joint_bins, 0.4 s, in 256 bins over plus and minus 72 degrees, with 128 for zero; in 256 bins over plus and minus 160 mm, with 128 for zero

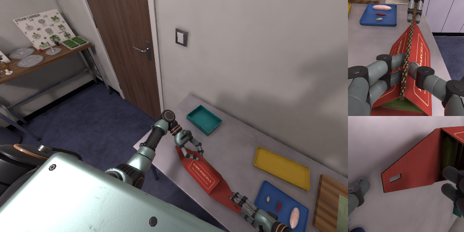R joints -41 33 119 65 -50 -65, 282 -206 859, 31 59 -74, 35 65 67, 90, tips 0 -54 146, 12 53 147, -12 53 146. L joints 12 -3 78 62 -110 -8, 398 18 931, -35 -85 -40, -93 37 3, 0, tips 0 9 144, 12 -6 145, -12 -7 144. Torso joints 817. Base. Camera 121 27 1571, 56 23 -79, 38 -92 0

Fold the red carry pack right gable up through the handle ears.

132 117 129 118 120 129 181 128 128 128 128 128 128 128 128 128 128 128 128 128 128 128 0 128 128 128 128 128 128 128 128 128 128 128 128 128
